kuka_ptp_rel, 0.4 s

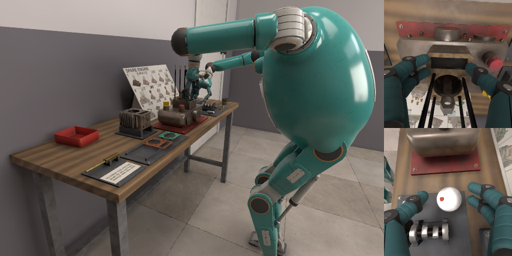R joints 65 67 -55 78 121 -61 9, 540 -236 766, 2 67 -74, 100 -3 1, 59, tips 0 -39 146, 12 38 146, -12 37 146. L joints 100 33 -74 91 79 -86 -11, 492 -12 823, 7 -1 -100, 1 100 -1, 55, tips 0 36 146, 12 -36 146, -12 -35 147. Torso joints 419. Base. Camera 7 1038 1063, 39 -86 -33, -91 -42 4

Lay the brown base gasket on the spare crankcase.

R: PTP_REL {A1 -0.44, A2 -4.14, A3 -0.06, A4 -6.13, A5 -0.34, A6 -2.67, A7 -6.34}
R: GRIP(59.7)
L: PTP_REL {A1 0.00, A2 -0.03, A3 0.04, A4 0.05, A5 -0.04, A6 -0.08, A7 0.54}
L: GRIP(87.8)
L: SET_thumb({thumb_x 0.0, thumb_y 29.1, thumb_z 2.0})
L: SET_index({index_x 0.0, index_y -26.4, index_z 1.5})
L: SET_middle({middle_x 0.0, middle_y -26.8, middle_z 1.3})
